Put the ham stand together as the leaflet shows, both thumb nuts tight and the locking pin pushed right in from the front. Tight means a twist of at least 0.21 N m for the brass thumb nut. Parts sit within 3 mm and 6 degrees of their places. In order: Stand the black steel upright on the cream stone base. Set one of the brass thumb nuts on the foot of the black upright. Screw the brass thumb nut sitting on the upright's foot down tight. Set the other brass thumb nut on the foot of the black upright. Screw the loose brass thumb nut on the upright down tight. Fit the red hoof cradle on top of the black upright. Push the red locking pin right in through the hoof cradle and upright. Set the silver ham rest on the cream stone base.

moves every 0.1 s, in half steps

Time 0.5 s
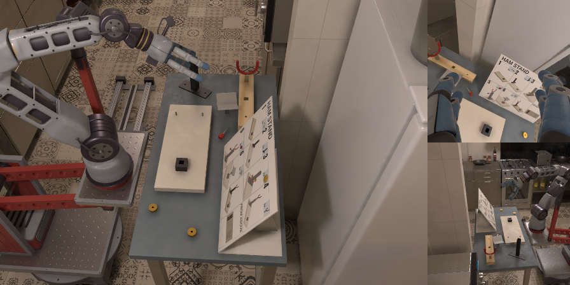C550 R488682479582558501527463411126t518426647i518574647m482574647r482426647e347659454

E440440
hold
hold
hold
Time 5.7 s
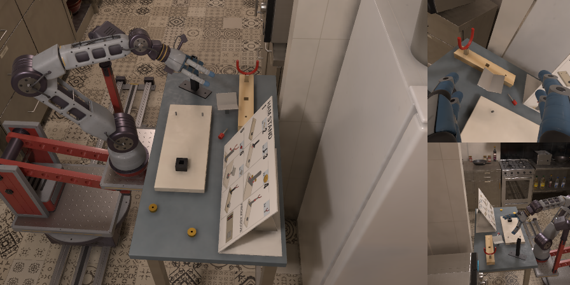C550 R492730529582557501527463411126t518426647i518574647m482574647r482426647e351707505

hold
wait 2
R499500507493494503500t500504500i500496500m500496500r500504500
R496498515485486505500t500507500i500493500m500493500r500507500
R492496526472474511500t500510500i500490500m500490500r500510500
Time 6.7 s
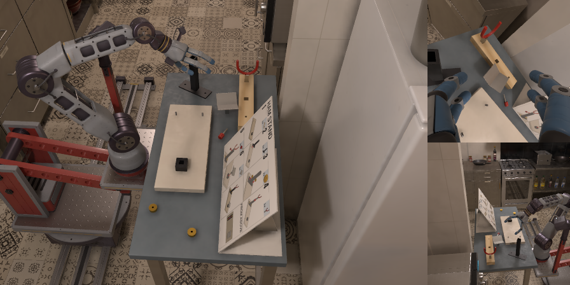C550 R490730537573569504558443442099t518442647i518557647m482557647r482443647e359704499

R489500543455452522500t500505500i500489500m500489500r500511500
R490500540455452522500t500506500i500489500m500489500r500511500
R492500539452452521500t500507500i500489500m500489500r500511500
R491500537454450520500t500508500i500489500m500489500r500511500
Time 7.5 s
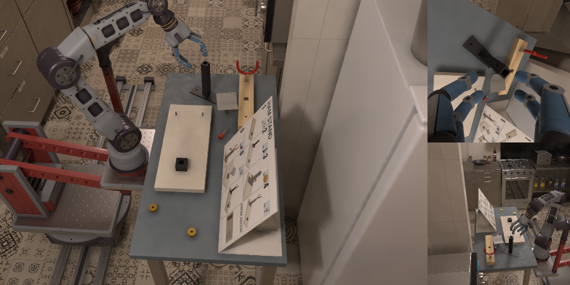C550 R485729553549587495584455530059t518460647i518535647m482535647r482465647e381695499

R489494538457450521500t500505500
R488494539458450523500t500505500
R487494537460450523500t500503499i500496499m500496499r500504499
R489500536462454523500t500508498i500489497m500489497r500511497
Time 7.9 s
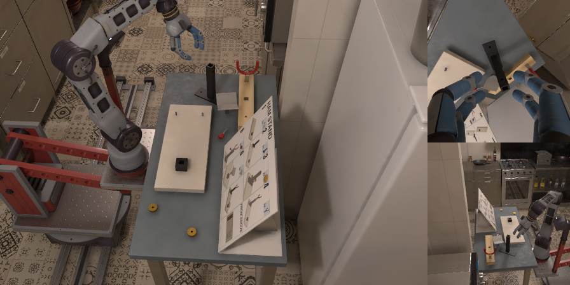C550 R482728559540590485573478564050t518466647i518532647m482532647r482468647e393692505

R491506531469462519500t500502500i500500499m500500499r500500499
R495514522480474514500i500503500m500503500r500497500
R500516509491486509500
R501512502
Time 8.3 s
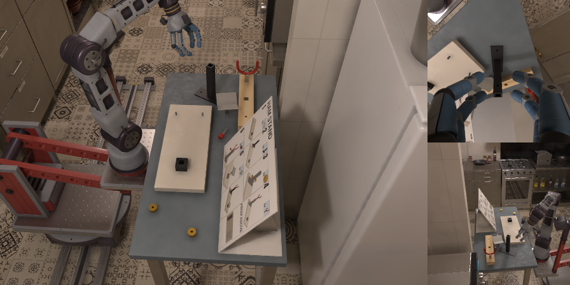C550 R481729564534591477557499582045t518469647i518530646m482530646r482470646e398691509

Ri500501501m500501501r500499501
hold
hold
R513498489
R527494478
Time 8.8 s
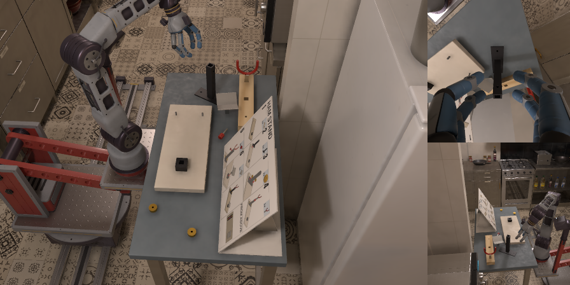C550 R481730564533592477556500583047t518469647i518531647m482531647r482469647e398691509

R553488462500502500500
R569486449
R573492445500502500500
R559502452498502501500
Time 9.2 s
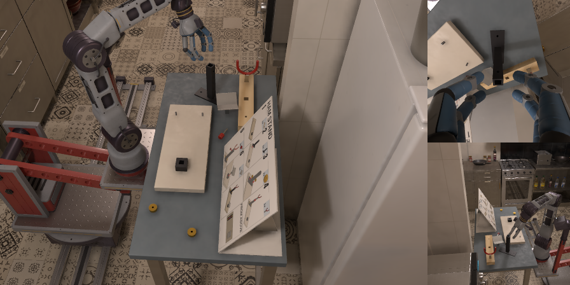C550 R493728555532592477557500582047t518469647i518531647m482531647r482469647e399691513

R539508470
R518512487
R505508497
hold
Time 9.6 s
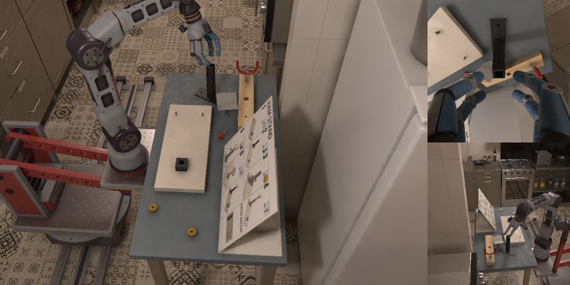C550 R498730551532592477558501582047t518469647i518531647m482531647r482469647e401690515

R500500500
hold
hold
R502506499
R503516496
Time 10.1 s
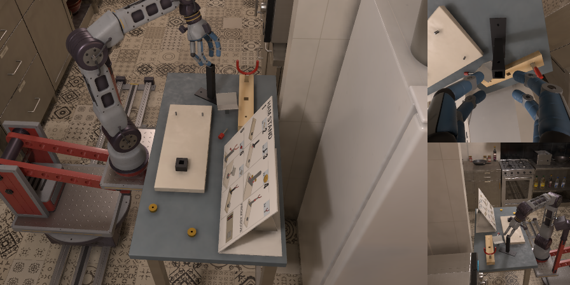C550 R499731550532592476558501582047t518469647i518531647m482531647r482469647e401690515

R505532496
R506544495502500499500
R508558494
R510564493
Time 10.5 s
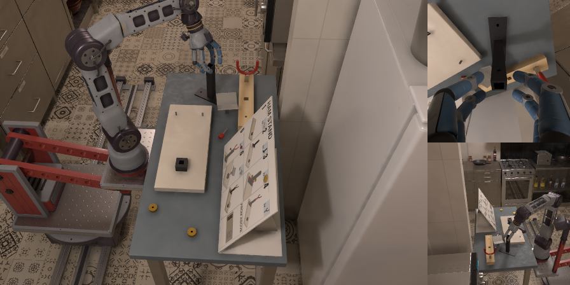C550 R500740549532592477558500582047t518469647i518531647m482531647r482469647e400690515

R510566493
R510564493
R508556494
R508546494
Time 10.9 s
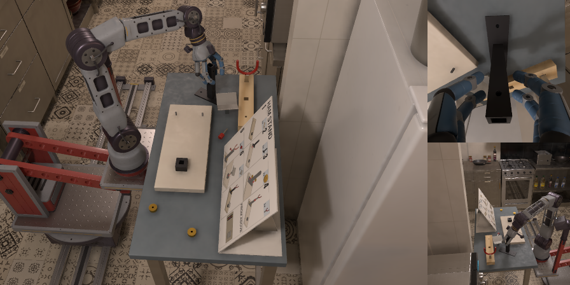C550 R502752548532592477558500581047t518469647i518531647m482531647r482469647e400690515

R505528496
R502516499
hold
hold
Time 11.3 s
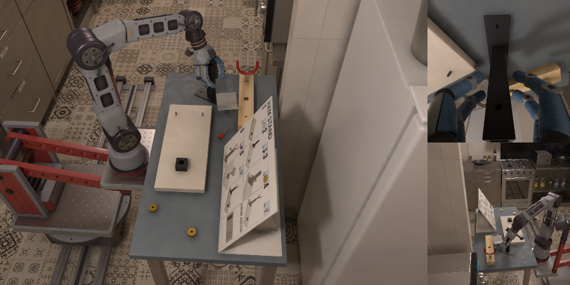C550 R502755548532592477558500582047t518469647i518531647m482531647r482469647e400690515

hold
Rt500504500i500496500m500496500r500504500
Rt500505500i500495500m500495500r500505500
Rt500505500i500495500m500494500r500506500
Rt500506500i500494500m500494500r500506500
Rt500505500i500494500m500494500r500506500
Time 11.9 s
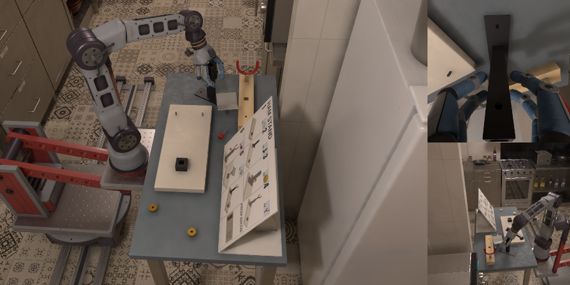C550 R502755548532592477558500582035t518474647i518526647m482526647r482474647e400690515

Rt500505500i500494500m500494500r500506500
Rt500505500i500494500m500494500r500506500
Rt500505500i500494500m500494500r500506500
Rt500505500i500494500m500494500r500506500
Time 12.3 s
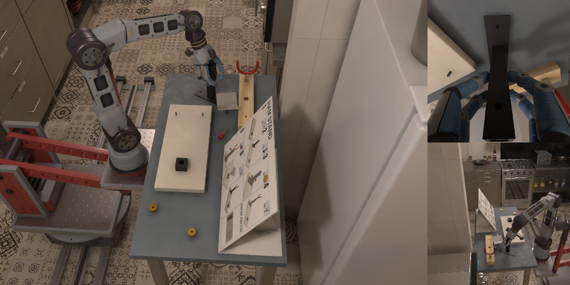C550 R502755548532592477558500582024t518480647i518520647m482520647r482480647e400690515

Rt500501500i500499500m500494500r500506500
Rt500500499m500494500r500506500
Rm500494500r500506500
Ri500499499m500494500r500506500
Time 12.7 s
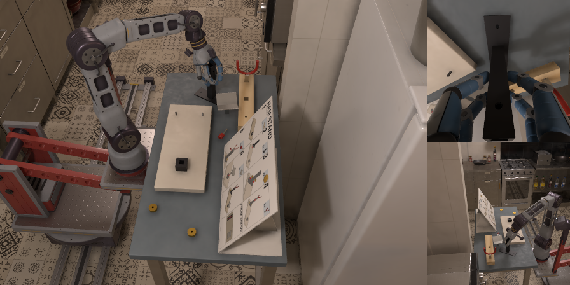C550 R502755548532592477558500582024t518480647i518520648m482512647r482488647e400690515

Rm500494500r500506500
Rm500494499r500506499
Rt500506498i500489497m500492496r500508496
Rt500517493i500474489m500478487r500522487
Rt500527487i500461479m500466476r500534476
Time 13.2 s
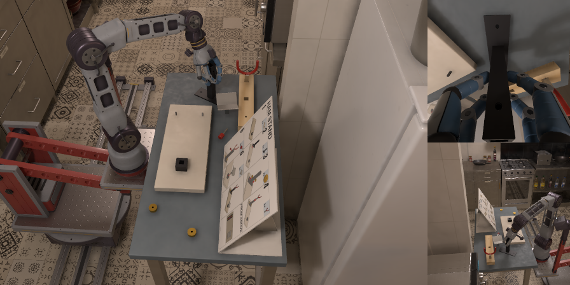C550 R502755548532592477558500582020t518482646i518518647m482505645r482495645e400690515

Rt500528486i500460476m500465474r500535474
R500496500t500528486i500460476
R500492500
R500484500
R500476500
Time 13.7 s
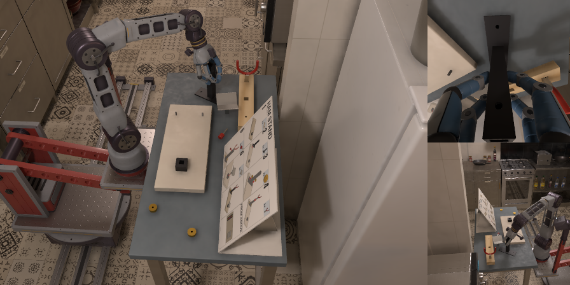C550 R502754548533592477558500582019t519482646i518518646m482505645r482495645e400690515

R500468500
R498462501
R498460501
R498464501
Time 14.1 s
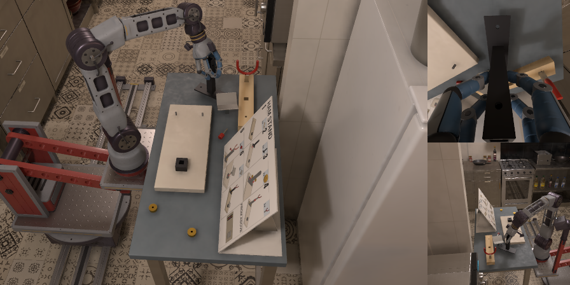C550 R502747548533592477558500582019t519482646i518518646m482505645r482495645e400690515

R500472500
R500480500
R500486500
hold
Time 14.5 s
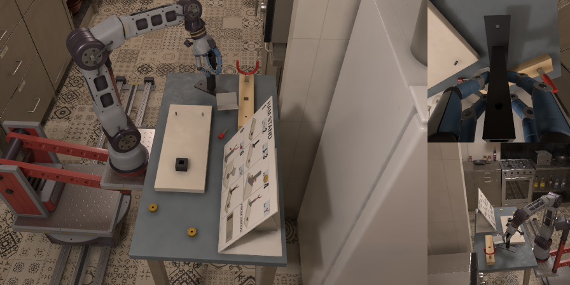C550 R502744548533592477558500582019t519482646i518518646m482505645r482495645e400690515

hold
hold
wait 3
R499498498
hold
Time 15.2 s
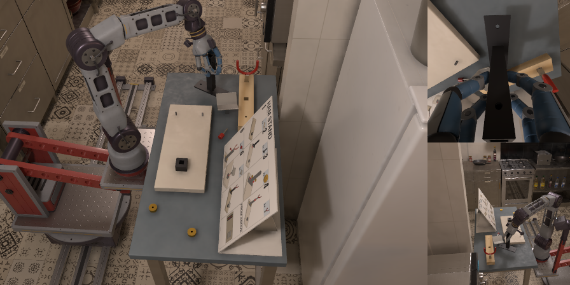C550 R502744547533592477558500582019t519482646i518518646m482505645r482495645e400690515

hold
hold
R495498498501498502500
R489502496504494503500
R477502489506488504500
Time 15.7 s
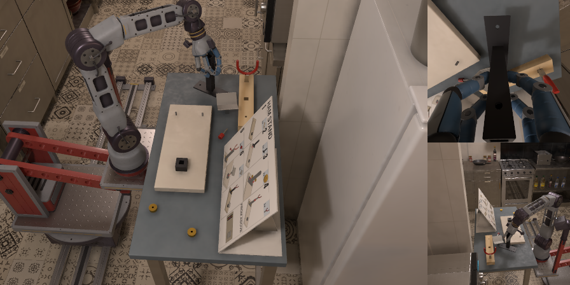C550 R501745547532592478556500583019t519482646i518518646m482505645r482495645e399691515

R465500479507480505500
R451494462507472505500
R444488447509466505500
R438480430506460504500
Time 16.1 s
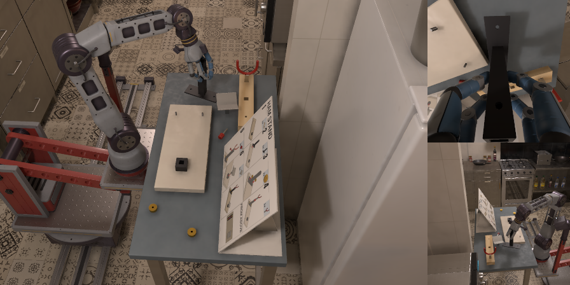C550 R493745541533594489541497591019t519482646i518518646m482505645r482495645e386693510

R441478418503460501500
R450480415497464499500
R463484422496470495500
R477490438494478496500
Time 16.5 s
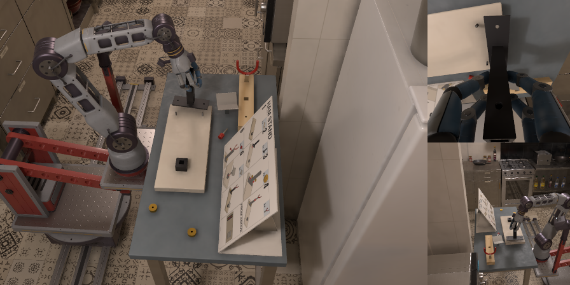C550 R483741525536593498517496598019t519482646i518518646m482505645r482495645e368697514

R486496451494486496500
R494502469495492498500
R497502484
hold
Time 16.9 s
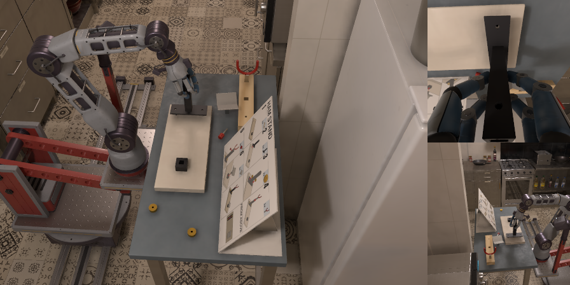C550 R481742518538592498510498600019t519482646i518518646m482505645r482495645e364699519

R499498498
hold
hold
hold
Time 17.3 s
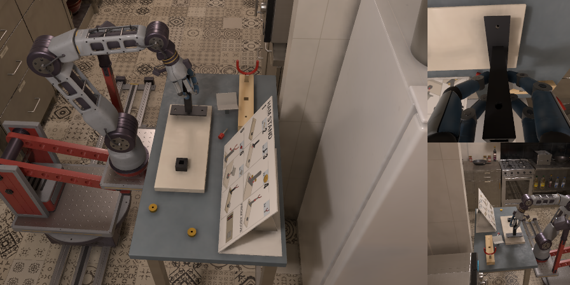C550 R481742518538592498510499600019t519482646i518518646m482505645r482495645e364699519

R500498500498498501500
R499500503
R499502503
R498502501
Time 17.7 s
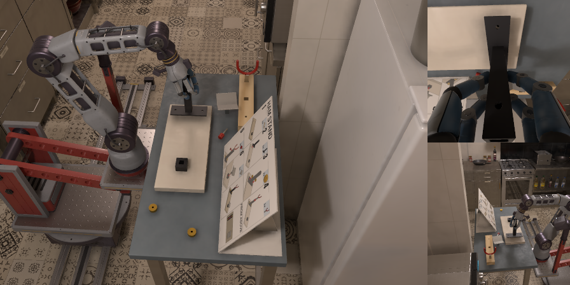C550 R481743518538592497509499600019t519482646i518518646m482505645r482495645e364699518

R500502500500500500500
hold
R498500501
R498498501500500500500
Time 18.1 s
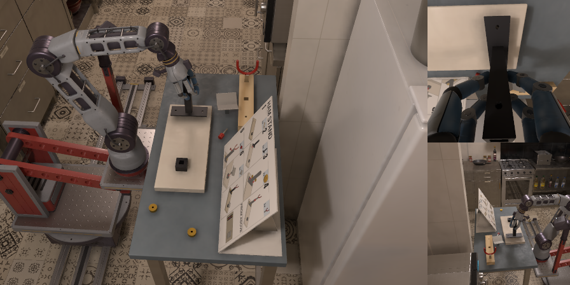C550 R481743518538592497509499600019t519482646i518518646m482505645r482495645e364699518

hold
hold
hold
hold
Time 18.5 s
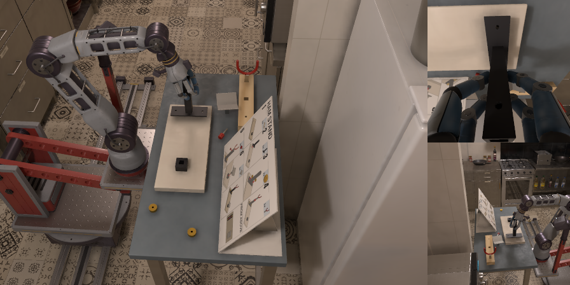C550 R481743518538592497509499600019t519482646i518518646m482505645r482495645e364699518

R498500501
hold
R498502501
R500502500
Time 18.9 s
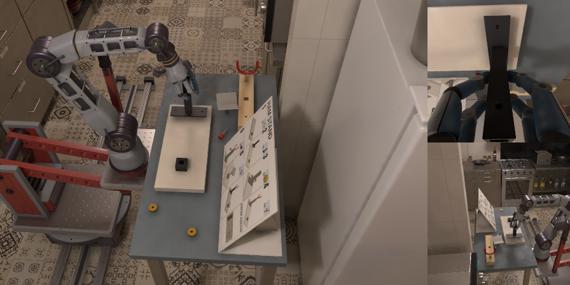C550 R481744518538592497509499600019t519482646i518518646m482505645r482495645e364699518

R500502500
R500502500
hold
hold
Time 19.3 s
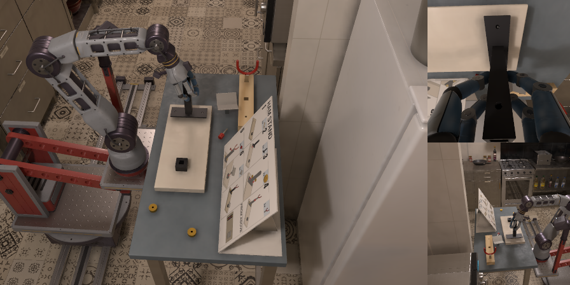C550 R481745518538592497509499600019t519482646i518518646m482505645r482495645e364699518

hold
R498498501
R500500500
R500504500
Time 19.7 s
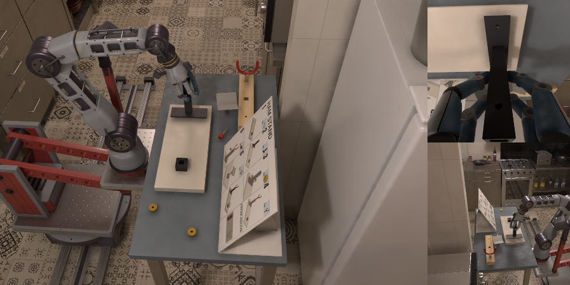C550 R481745518538592497509499600019t519482646i518518646m482505645r482495645e364699518

R500506500
R498506501
R499506498
R499506498
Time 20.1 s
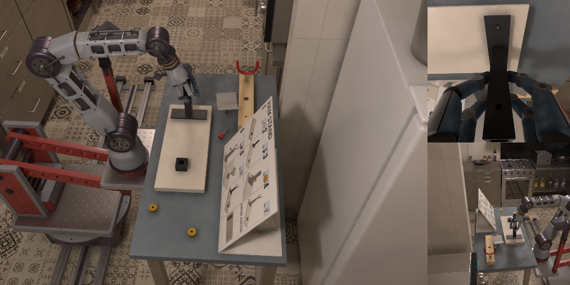C550 R481747518538592497509499600019t519482646i518518646m482505645r482495645e363699518

R500506500
R500504500
R500502500
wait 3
R500504500t500515494i500478491m500481490r500519490
Rt501500500i500499500m500499500r500501500
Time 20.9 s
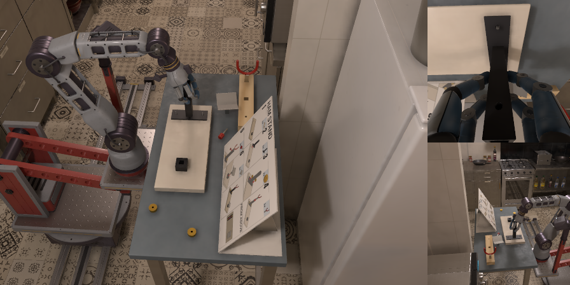C550 R481749518538592497509499600019t518482646i518518646m482505645r482495645e363699518

Rt500499500i500501500m500501500r500499500
hold
Rt500500499m500500499r500500499
Rt500499500i500500499
Rt500495500i500504500m500504500r500496500
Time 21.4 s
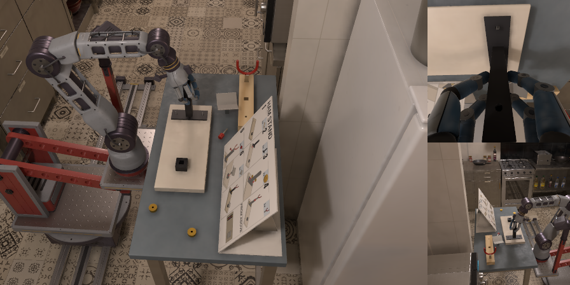C550 R481749518538592497509499600025t519480646i518520647m482507645r482493645e364699518

Rt500490501i500508500m500512501r500488501
Rt500489500i500510500m500518501r500482501
Rt500494500i500506500m500516501r500484501
Rt500499500i500501500
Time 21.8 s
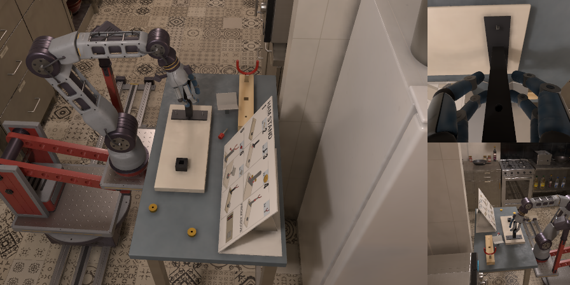C550 R481749518538592497509499600044t519469646i518529647m482524646r482476646e364699518

Rt500502500i500498500
R496496500t500503500m500502500r500498500
R487486500t500503500
R471472500
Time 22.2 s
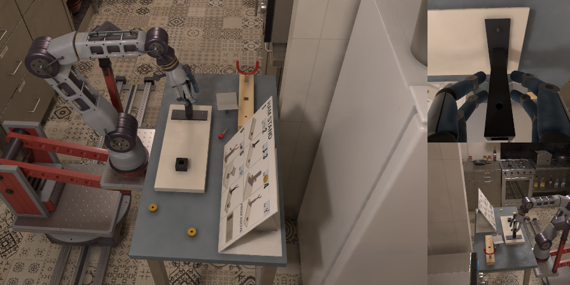C550 R480747518538592497509499600038t519473646i518527647m482527647r482473647e363700518

R455456504
R439452498499502498500
R430458484498506501500
R437478457495514503500
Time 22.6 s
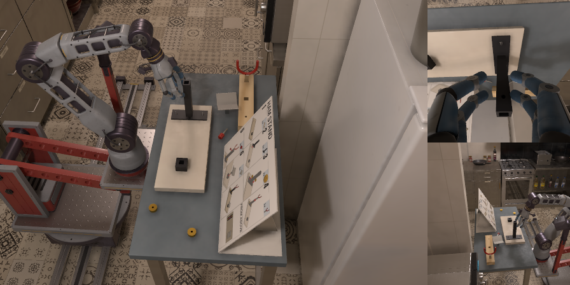C550 R468739516538592495511500599038t519473646i518527647m482528647r482473647e354704518

R454502427491522504500
R482522402488528503500
R511530388487532502500
R532534382489532501500
